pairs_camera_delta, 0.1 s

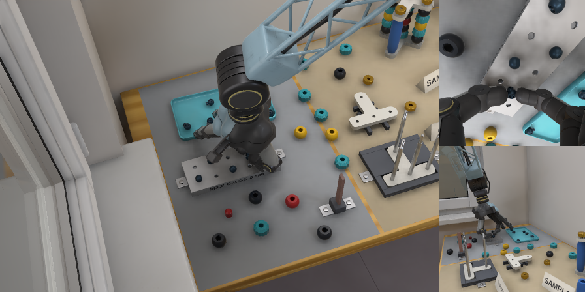R 59 19 1141, 8 46 88, -73 -57 37, 9, tips 0 -18 158, 30 112 168, 0 15 160, -30 113 166. Base. Camera 1715, -8 -62 -78

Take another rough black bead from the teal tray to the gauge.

position x=+0 y=+0 z=+0 grip=+5 thumb thumb_x=+0 thumb_y=-3 thumb_z=+0 index index_x=+0 index_y=+9 index_z=-7 middle middle_x=+0 middle_y=+3 middle_z=+0 ring ring_x=+0 ring_y=+8 ring_z=-6 | base forward=+0 left=+0 turn_left=+0.0
